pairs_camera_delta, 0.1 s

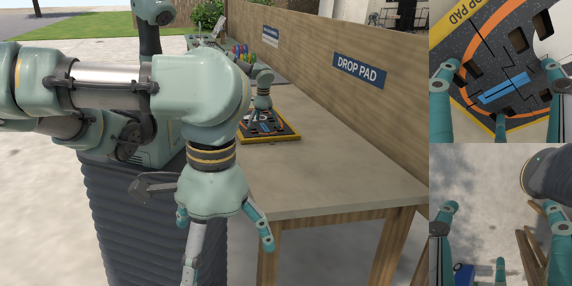R -2 154 450, 1 89 45, 37 -42 83, 142, tips 0 -82 147, 71 41 147, -71 41 147. L 227 -92 1517, 2 89 45, -10 -45 89, 142, tips 0 80 147, 68 -40 147, -70 -40 147. Base. Camera 1498, -2 -89 -45

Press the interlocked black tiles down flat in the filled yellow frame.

R: position x=+0 y=-1 z=+1 | L: position x=-2 y=-36 z=-20 rotation rx=-0.2 ry=-0.1 rz=-0.2 thumb thumb_x=+0 thumb_y=+1 thumb_z=+0 index index_x=+1 index_y=+0 index_z=+0 middle middle_x=+0 middle_y=+0 middle_z=+0 | base forward=+0 left=+0 turn_left=+0.0
